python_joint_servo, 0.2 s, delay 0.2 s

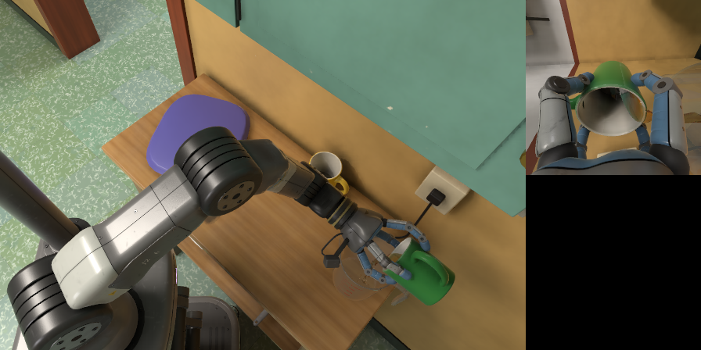R joints -33 60 88 -100 74 14, 552 85 222, 75 -64 -15, 38 61 -69, 70, tips 0 -41 123, 39 0 123, 0 42 123, -46 0 123. Torso joints 330. Camera 276 -121 918, 3 49 -87, 100 -3 2
arm.servo_j([-0.571, 1.045, 1.537, -1.739, 1.287, 0.239])
arm.gripper.move(0.070)
arm.move_thumb(0.000, -0.041, 0.123)
arm.move_index(0.039, 0.000, 0.123)
arm.move_middle(0.000, 0.042, 0.123)
arm.move_ring(-0.046, 0.000, 0.123)
torso.move(0.330)

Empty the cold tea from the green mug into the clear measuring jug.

arm.servo_j([-0.592, 1.152, 1.490, -1.819, 1.459, 0.316])
arm.gripper.move(0.055)
arm.move_thumb(0.000, -0.006, 0.109)
arm.move_index(-0.009, 0.002, 0.096)
arm.move_middle(0.001, -0.007, 0.097)
arm.move_ring(0.005, 0.002, 0.099)
